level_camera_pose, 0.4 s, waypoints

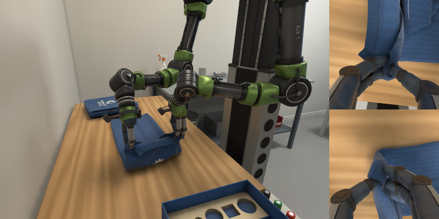R -129 369 612, 0 100 0, -37 0 93, 0, tips 0 -9 145, 12 5 147, -12 5 146. L 51 368 692, 0 100 0, -38 0 93, 0, tips 0 13 145, 12 -3 147, -12 -5 146. Base. Camera 1284, 0 35 94, 100 0 0
R468592403500600500463500593000t500500500i500500500m500500500 L513592423500600500462500593000t500500500i500500500m500500500 B500500500

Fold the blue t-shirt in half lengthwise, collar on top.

Rt500522488i500482491m500484491 L513592423500600500463500593000t500479489i500518490m500515492
